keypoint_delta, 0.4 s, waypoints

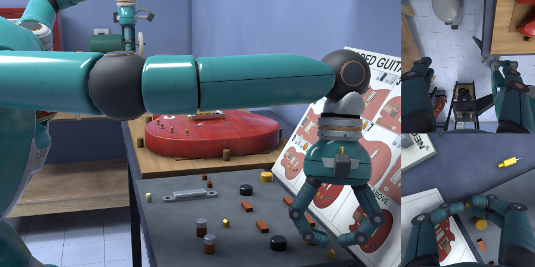R 180 332 563, -6 96 -28, -99 -1 17, 12, tips 0 -15 130, 12 14 131, -12 14 131. L -224 183 1460, 0 100 0, 13 0 -99, 126, tips 0 75 145, 12 -74 147, -12 -74 147. Base. Camera 1209, 0 29 96, 100 0 0

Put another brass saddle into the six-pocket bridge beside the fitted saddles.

R500513500504499499495499500t500500500i500500501m500500501 L500500500 B500500500
